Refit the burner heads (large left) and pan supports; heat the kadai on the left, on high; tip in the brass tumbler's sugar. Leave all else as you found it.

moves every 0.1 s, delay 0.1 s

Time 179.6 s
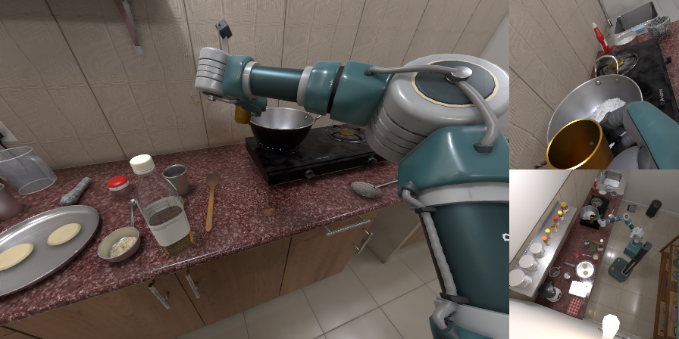C535 R495535392475547585597510523050t516511624i520576626m503576627r487574622l472567609e551514302 E502535

R494556491500500497500
R497560496500500498500
R498560497
R499559497500500498500
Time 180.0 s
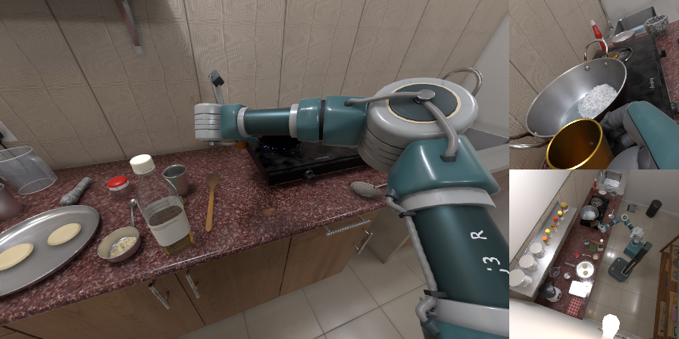C535 R492557388477548585597504524050t516511624i520576626m503576627r487574621l472567609e551521305 E502535

R498558497500500498500
R498555498500500498500
R499549498
R499536498500500499500
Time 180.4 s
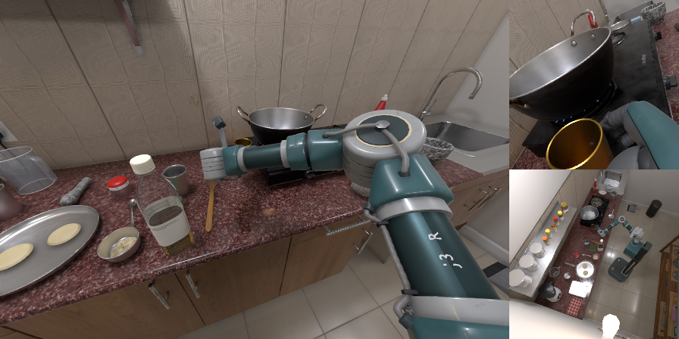C535 R492580388478549585597501524050t516511624i520576626m503576627r487574621l472567609e549532310 E502535

R499524498
R499516499
R500513499t502531494i500482496m501488497r500497500
R500507499t500511499i500494499m500496499r500499500
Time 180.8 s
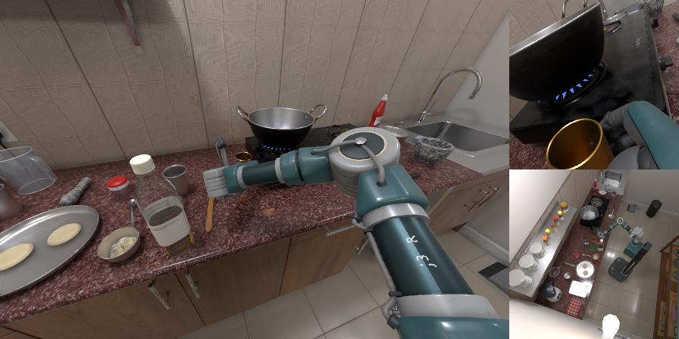C535 R492593387478549585597500525050t516511624i520576626m503576627r487574621l472567609e547540312 E502535

Rt500499500i500501500m500501500r500501500l500501500
Ri500501500r500502500l500502500
Rt500499500i500502500m500502500r500502500l500503500
Rt499499500i500502500m500503500r500503500l500503500
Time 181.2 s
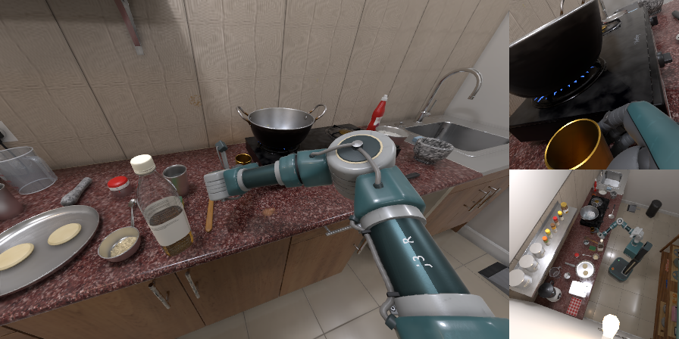C535 R492594387478549585597500525054t517508624i521577626m503577627r487575622l472568609e547540312 E502535

Rt499498500i500506500m500506500r500506500l500507500
Rt499495500i500510500m500509499r500511500l500517500
Rt498490500i500513500m501512499r500515500l500520499
Rt499494500i500509499l501515498
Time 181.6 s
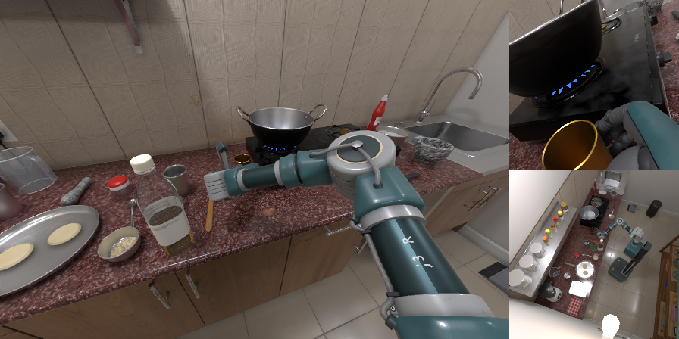C535 R492595387478549585597501524067t516503624i521586626m503586626r487585622l472582610e547540312 E502535

Rt499499500
Rt500503500r501501500l500503499
Rm500501499
hold
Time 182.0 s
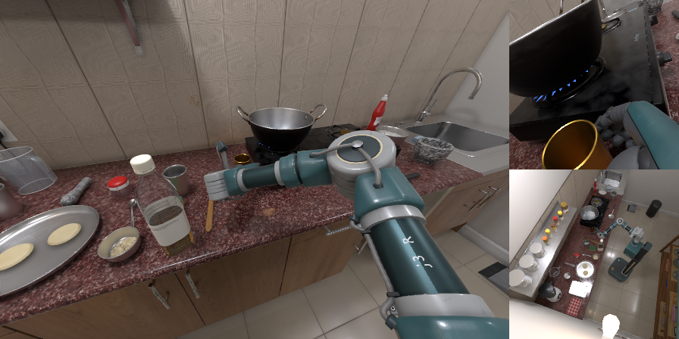C535 R492595387478549585597501525077t515500624i521592625m504592626r487593622l473593608e547540312 E502535

Rl500501500
Rm501502500
hold
hold
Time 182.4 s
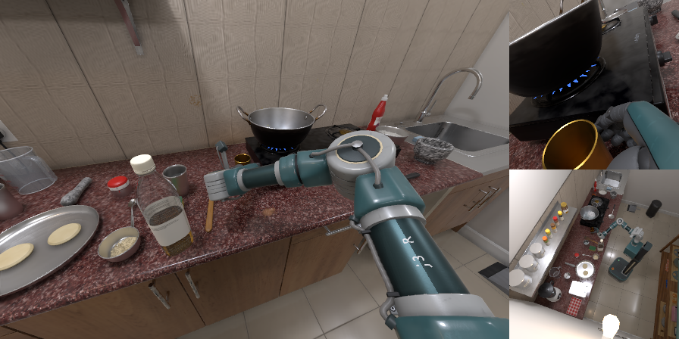C535 R492595387478549585597501524076t515501624i521592625m504592625r488593622l472594607e547540312 E502535

R502495488
R505489477
R508483469
R508480467500499499500e514480493
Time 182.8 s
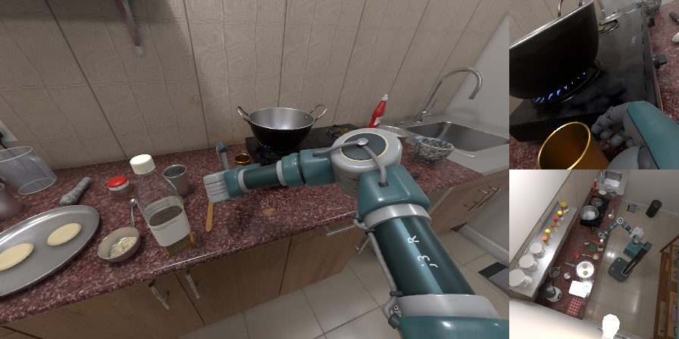C535 R493593383478549585597501524077t515501624i521592625m505593625r488593622l472594608e549538312 E502535

R508473465499498499500m499500500
R508466463498497499500m499499500
R509461462497496499500
R509460462497495499500
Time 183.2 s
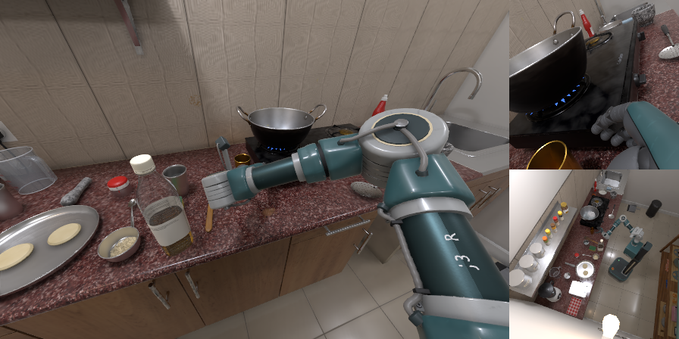C535 R496582370477550584596500527077t515501624i521592625m504593625r488593622l472594608e556529308 E502535

R508461464497495499500
R507463467498496499500
R505471474498497499500
R503480482499498499500
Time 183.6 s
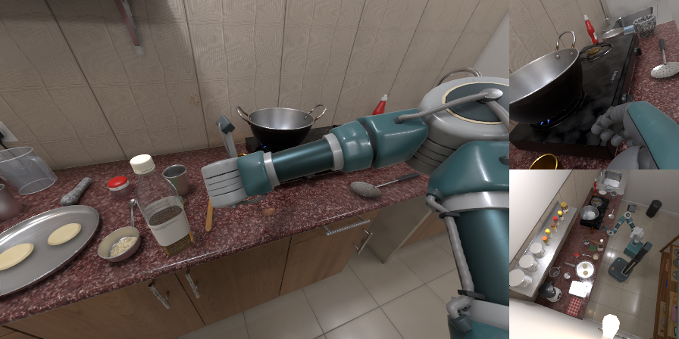C535 R500565355472553580594500533076t515501624i521592625m504592625r488593622l472594608e567517299 E502535

R501490491499499499500
hold
R499500499
hold
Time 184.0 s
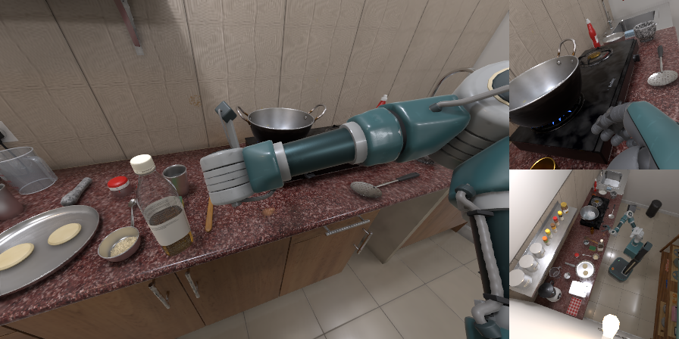C535 R501562351471555579594500534076t515501624i521592625m504592625r488593622l472594608e568515298 E502535

hold
hold
hold
R500500500
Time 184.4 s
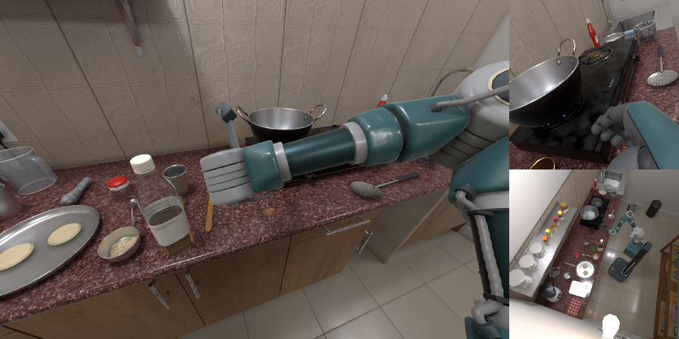C535 R501562351471555579594500534076t515501624i521592625m504592625r488593622l472594608e568515298 E502535

hold
hold
hold
hold
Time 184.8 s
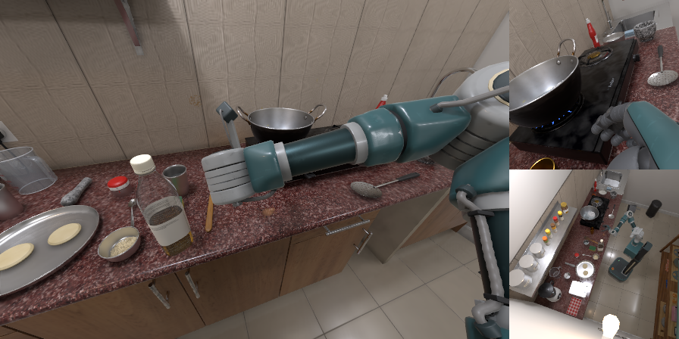C535 R501562352471555579594500534076t515501624i521592625m504592625r488593622l472594608e568515298 E502535

hold
hold
hold
hold
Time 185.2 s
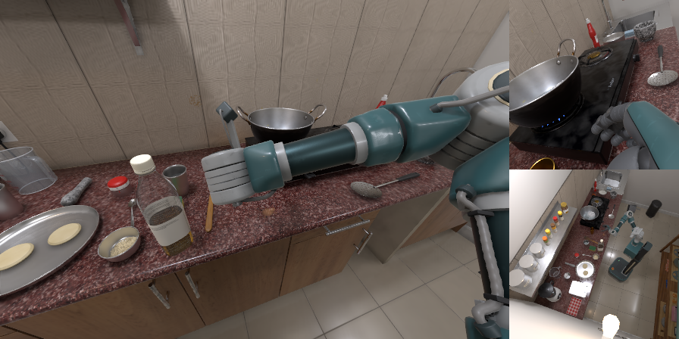C535 R501562352471555579594500534076t515501624i521592625m504592625r488593622l472594608e568515298 E502535

hold
hold
Rt500499500i501502500m500501500
Rt500495500i501506500m501504500r500487499l501494502
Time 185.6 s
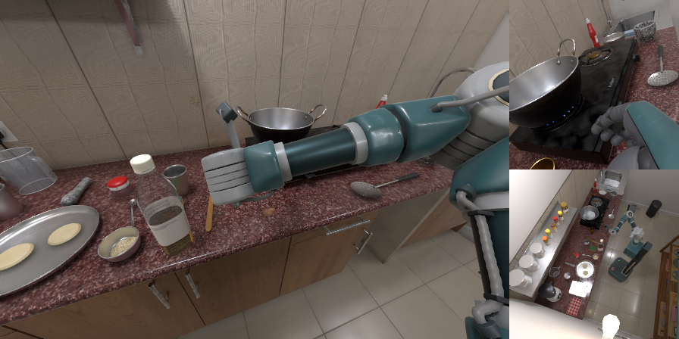C535 R501562352471555579594500534076t515501624i521592625m504592625r488593622l472594608e568515298 E502535

Rt500491499i502509500m502509500r501458482l503470501
Rt500489499i502508500m502511500r502450457l507448481
Rt500492499m502509500r502468451l506455456
Ri501504499m501505500r501490468l503480454
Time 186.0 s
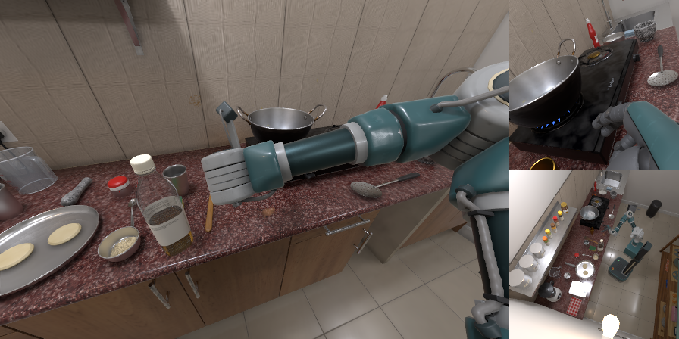C535 R501562352471555579594500534095t515492624i523602625m505601625r489550601l476559607e568515298 E502535

Rr501499489l500498475
Rm500501500r500500498l500503492
Rr500500498l500501497
R498497498500499500500t500502501i500498501m500497500r500500496l500501497
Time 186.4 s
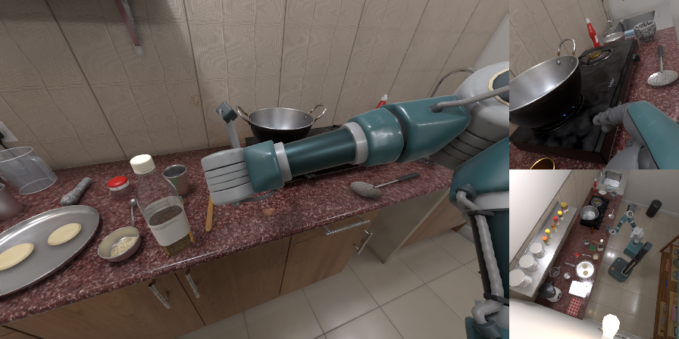C535 R501562352471555579594500534096t515488623i524606624m506606625r490540570l479538562e568515298 E502535

R495487491498496499500t500508501i500492501m500492500
R491474483496492497500t500511501i500488501m500488500
R487460474494488495500t500512501i500491500m500488500
R484454469493485494500t500505500i500494498m500495500
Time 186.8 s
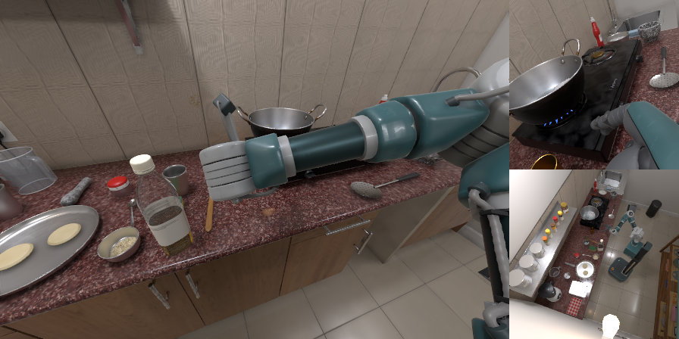C535 R499557349468557575592500539087t515496624i523597627m506598625r490540566l479539559e569513295 E502535

R479453467492484494500t500504500i500499499m500495500e507477478
R474458466492484494500t500500499i500501500m500499500e500478481
R466464465493486495500t500510500i500496500m500494499r500500499l500500499
R461471464494488496500t500502500i500497500m500499500r500501500l500499500
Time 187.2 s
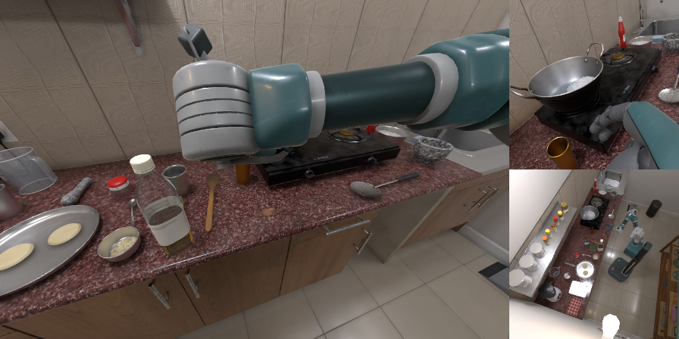C535 R491540336459568561582498557074t515502624i523592625m506591625r490540566l479539559e571504288 E502535

R455480465495490497500t500508500i500496500m500496500l501500500
R452487466496492497500t500497500i501500500m500501500r500500501l500500501e462482495
R451493468497494498500i500501500e458477486
R453495470498494498500i500501500m500502500e460479484
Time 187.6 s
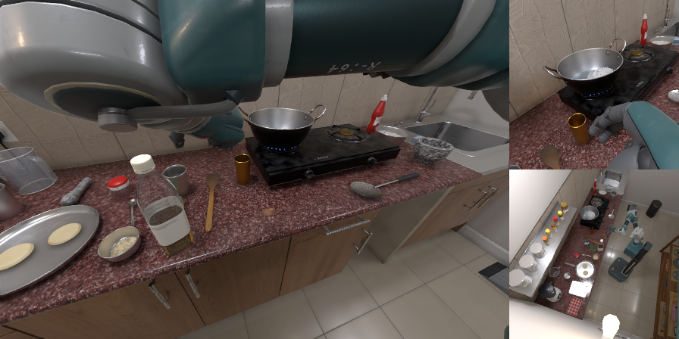C535 R475531322454574549573499568064t515509624i524588625m506587625r490541566l479539559e559496285 E502535

R463497476498495499500e469487490
R474498484498496499500e478495496
R487500493
R495500497
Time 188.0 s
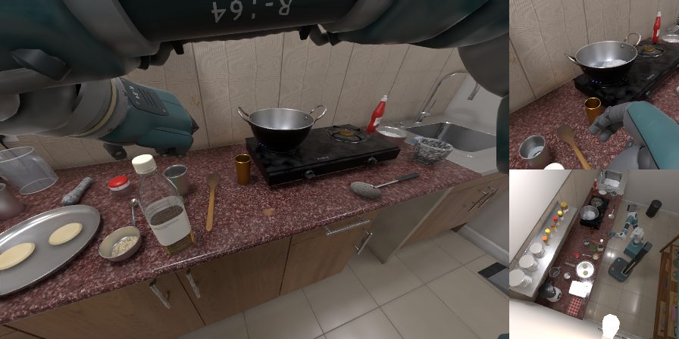C535 R460530313453576544568500573069t515505624i524589625m506589625r490540567l478539560e546490281 E502535

hold
hold
hold
hold
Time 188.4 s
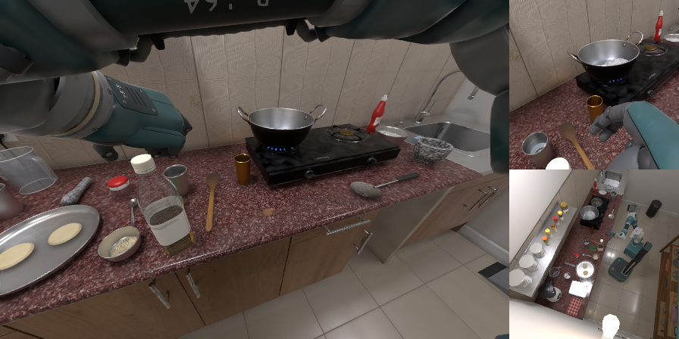C535 R458529312453577544568500573069t515505624i524589625m506589625r490540567l478539560e545490280 E502535

hold
hold
hold
hold
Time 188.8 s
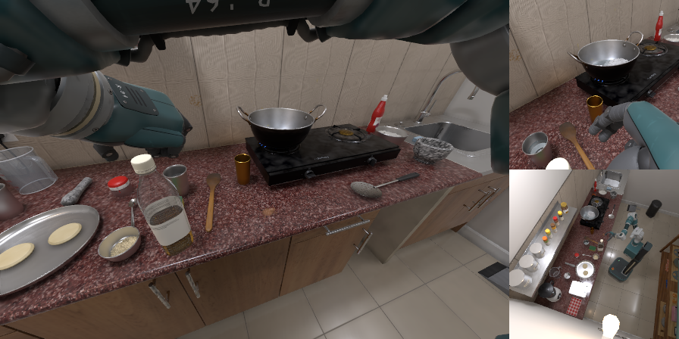C535 R458529312453577544568500573069t515505624i524589625m506589625r490540567l478539560e545490280 E502535

hold
hold
hold
hold
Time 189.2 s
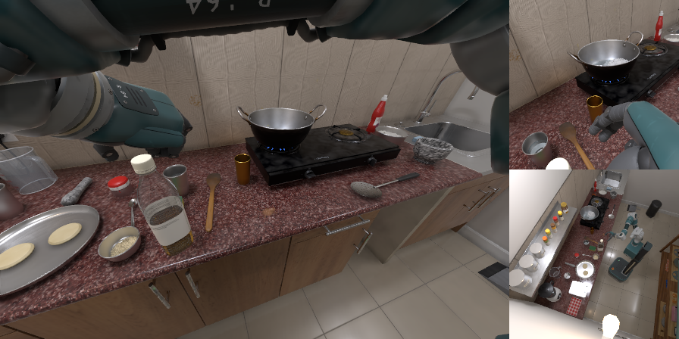C535 R458530312453577544568500573069t515505624i524589625m506589625r490540567l478539560e545490280 E502535

hold
hold
R493510505
R487520511
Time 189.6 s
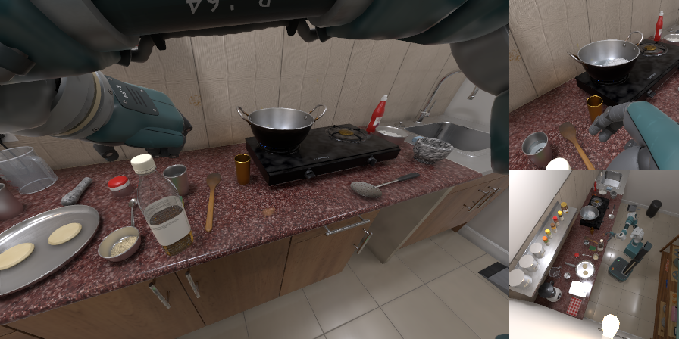C535 R459529312453577544568500573069t515505624i524589625m506589625r490540567l478539560e545490280 E502535

R483527515
R483526514
R486522512
R488517510
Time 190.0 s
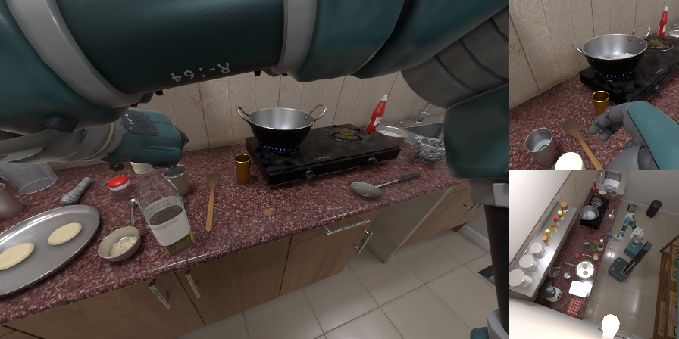C535 R452540318453577543568500574069t515505624i524589625m506589625r490540567l478539560e538494285 E502535

R489513508
R491511507
R494507504
hold
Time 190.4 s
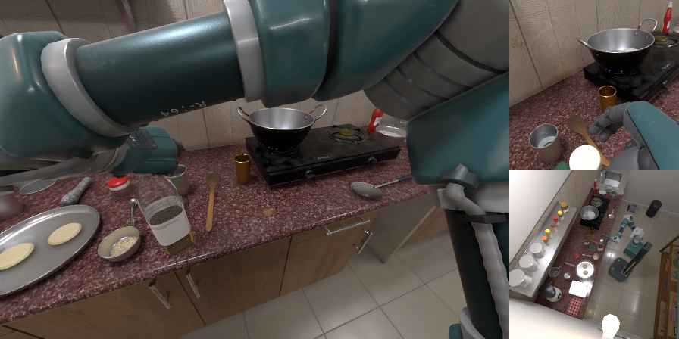C535 R449545322453577544568500574069t515505624i524589625m506589625r490540567l478539560e535496287 E502535

hold
Rt500503500i500497500m500497500
Rt500505500i500495500m500495500
Rt500505500i500495500m500495500
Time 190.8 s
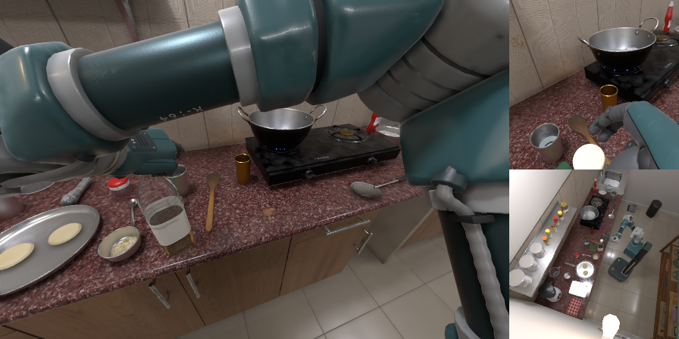C535 R448545322453577544568500574068t515505624i524589625m506588625r490540567l478539560e534496287 E502535

Rt500505500i500495500m500495500
Rt500504500i500495500m500495500
Rt500504500i500495500m500495500
Rt500504500i500495500m500495500
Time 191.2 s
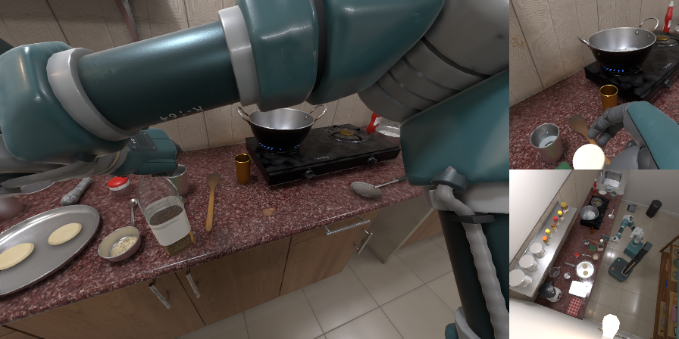C535 R448545322453577544568500574055t515511624i524582625m506582625r490540567l478539560e534496287 E502535

Rt500504500i500495500m500495500
Rt500504500i500495500m500495500
Rt500504500i500495500m500495500
Rt500504500i500495500m500495500
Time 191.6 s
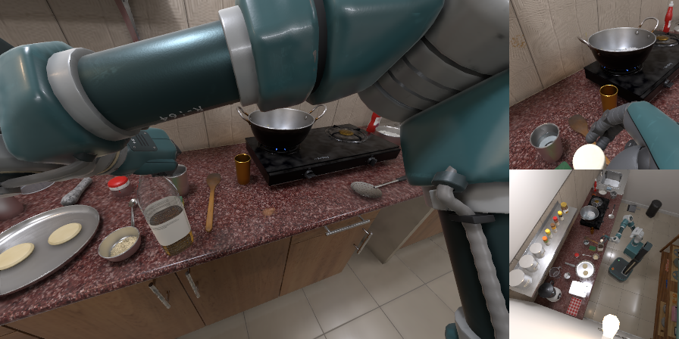C535 R448545322453577544568500574043t515516624i524575625m506574625r490540567l478539560e534496287 E502535

Rt500504500i500495500m500495500
Rt500504500i500495500m500495500
Rt500501500i500495500m500495500
Rt500499500i500495500m500495500
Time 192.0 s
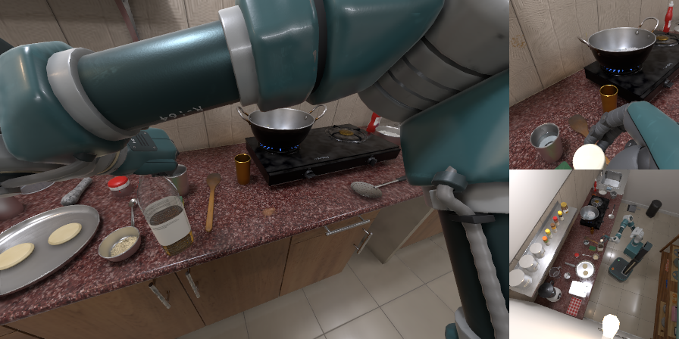C535 R448545322453577544568500574033t515520625i524568625m506568625r490540567l478539560e534496287 E502535

Ri500495500m500495500
Rt500503500i500499500m500499500
Rt501517497i499495498m500496498r500500498l501500499
Rt502530492i498489496m500490495r500500497l501500497
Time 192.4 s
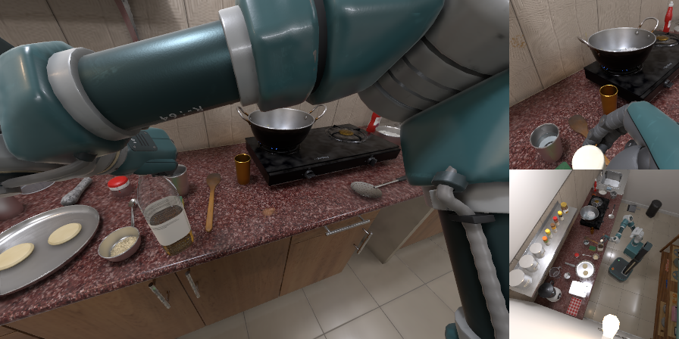C535 R448545322453577544568500574031t515518625i524565626m506565626r490540567l478539560e534496287 E502535

Rt503536487i498483493m499484492r500500497
Rt503534488i498482494r500500497l501500497
Rt503535488i497481494m499482493r500500497
Rr500500497l501500498
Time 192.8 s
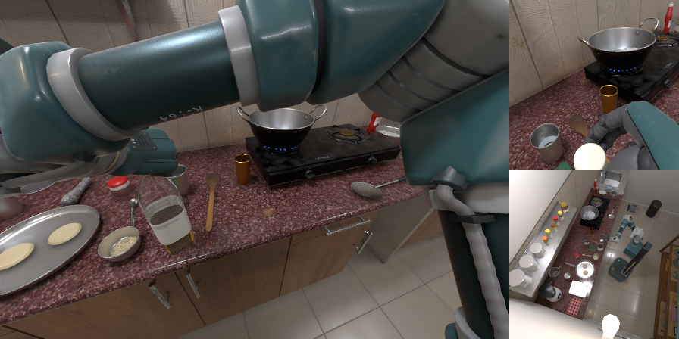C535 R448545322453577544568500574027t515523624i524565625m506565625r490540563l479539557e534496287 E502535

Rt503535487r500500497l500500498
hold
Rr500501497l500500498
hold
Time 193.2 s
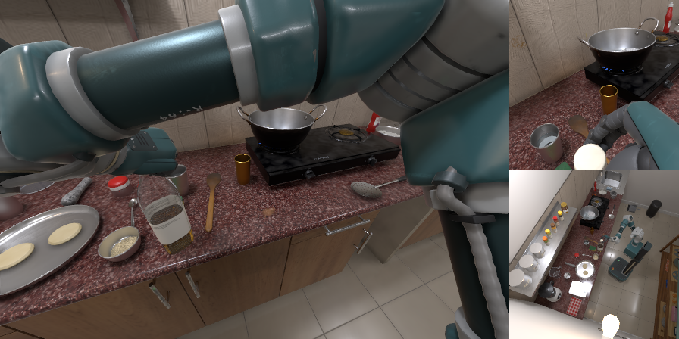C535 R448545322453577544568500574027t515523624i523565626m506565625r490540560l479539554e534496287 E502535

R500496499
R500491499r499501498l500501499
R501483499
R503477499
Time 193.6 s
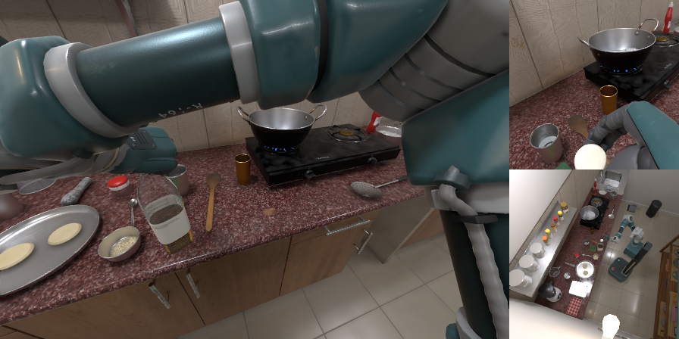C535 R448544322453577543568500574027t514523624i523565626m506565626r490541557l479540552e535496287 E502535

R504474499t505535487m500482492r500502499l500501499
R504478500
R502486499
hold
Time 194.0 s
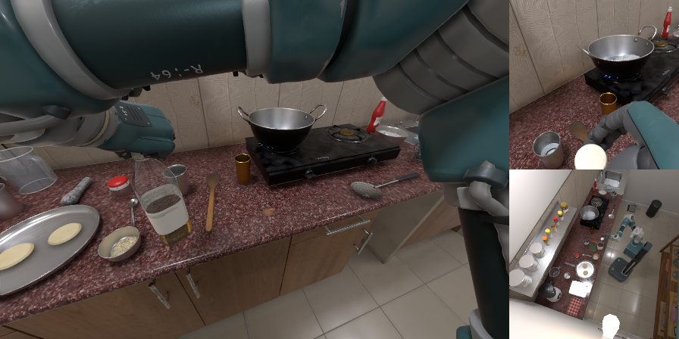C535 R450536322453577543568500573027t514523624i523565626m506565626r490543556l478541551e537494285 E502535

hold
hold
hold
hold
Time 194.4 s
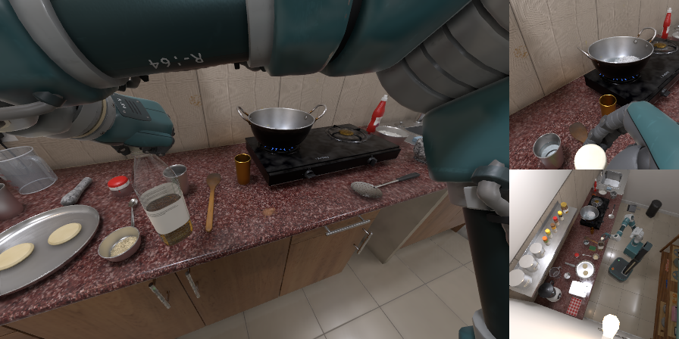C535 R450535323453577543568500573027t514523624i523565626m506565626r490543556l478541551e537494285 E502535

hold
hold
Rt506535487l500501500
R505499500
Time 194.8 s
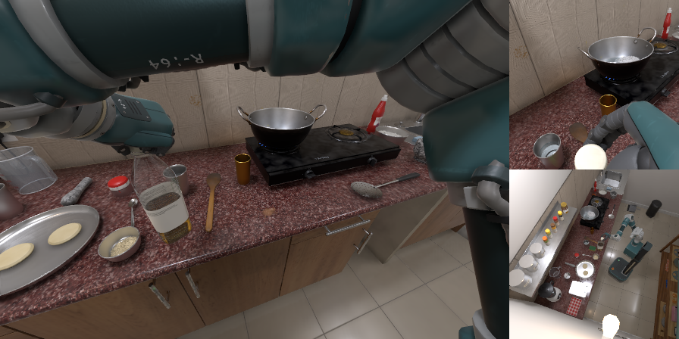C535 R450535323453577543568500573027t514523624i523565626m506565626r490543556l478541551e537494285 E502535

R518499504
R533498509
R543498512
R547498513
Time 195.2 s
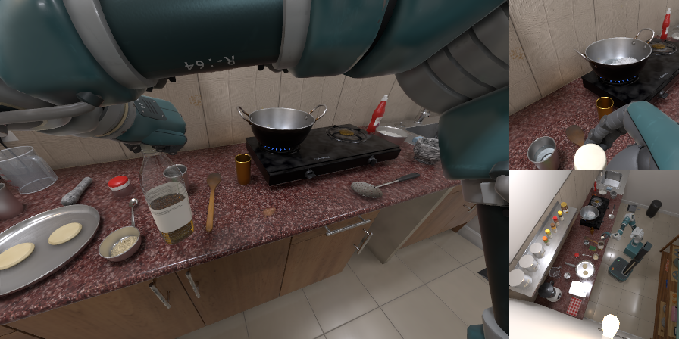C535 R456535325453577544568500574027t516523624i523565626m506564625r490543556l478542551e544494286 E502535

R547499513
R547498513e547509496
R547499513e547510493
R546498513
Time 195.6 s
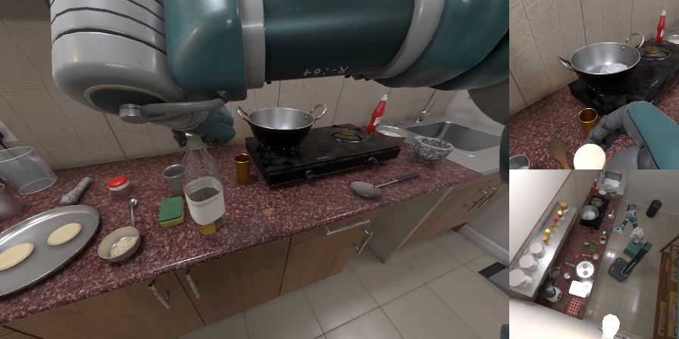C535 R475535330453577543568500574027t515523624i523565626m506565625r490543556l478542551e562498285 E502535

R546498513
R545498514
R546498513501501500500
R546498513
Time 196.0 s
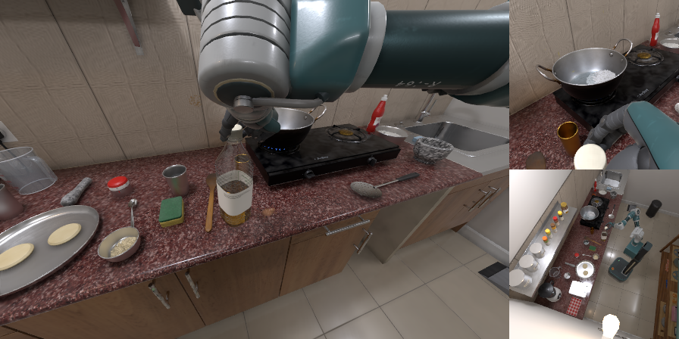C535 R494535336453577543568501574027t516523624i523565626m506565625r490543556l478542551e580504282 E502535

R546498513e539521483
R546498513e536521481
R546498513e534522481
R545498513e532523482
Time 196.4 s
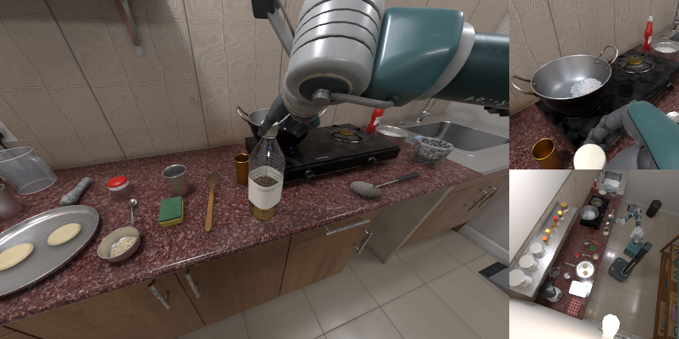C535 R513535342453577544568500573027t516523624i523565626m506565625r490543556l478542551e595512276 E502535

R545498514501500500500e529523481
R546498514e527524481
R546497513e524522481
R546497513e521520481
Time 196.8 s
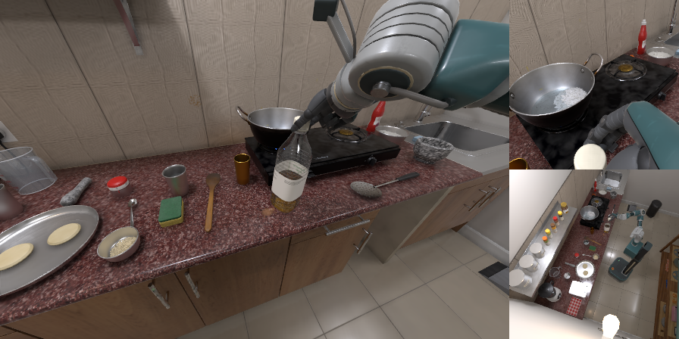C535 R534535348453577543568500573027t515523624i523565626m506565625r490543556l478542551e609523267 E502535

R546498513
R546499514
R545498515
R542498516501501500500
